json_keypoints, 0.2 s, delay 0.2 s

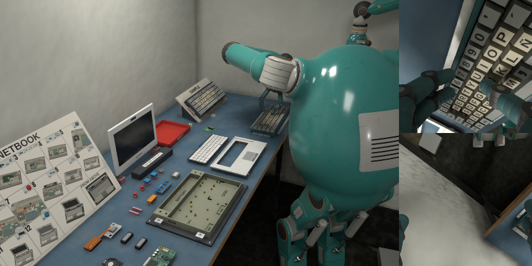R 291 -231 262, 0 0 -100, 0 100 0, 126, tips 0 -75 146, 12 74 147, -12 74 147. L 407 93 54, -21 38 -90, -38 -88 -29, 28, tips 0 25 147, 12 -20 147, -12 -19 147. Base. Camera -949 759 710, 86 -21 -46, -25 -97 -2
{"right": {"points": [291.1, -230.7, 382.2, 290.9, -303.8, 262.3, 290.9, -157.7, 262.1], "thumb": [0.0, -74.9, 145.6], "index": [11.5, 73.6, 146.7], "middle": [-11.5, 73.6, 146.7]}, "left": {"points": [432.5, 46.5, 161.9, 398.5, 71.6, 47.1, 416.5, 113.6, 60.9], "thumb": [0.0, 25.3, 147.2], "index": [11.5, -19.7, 147.5], "middle": [-11.5, -19.2, 146.7]}, "base": [0.0, 0.0, 0.000]}

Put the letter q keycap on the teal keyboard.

{"right": {"points": [290.1, -230.8, 382.8, 290.1, -303.9, 262.8, 290.1, -157.8, 262.8]}, "left": {"points": [440.8, 115.6, 175.5, 424.8, 160.4, 63.0, 460.9, 185.1, 77.0], "thumb": [0.0, 22.2, 146.2], "index": [11.5, -19.5, 147.2], "middle": [-11.5, -19.0, 146.9]}, "base": [-0.1, -0.1, 0.000]}
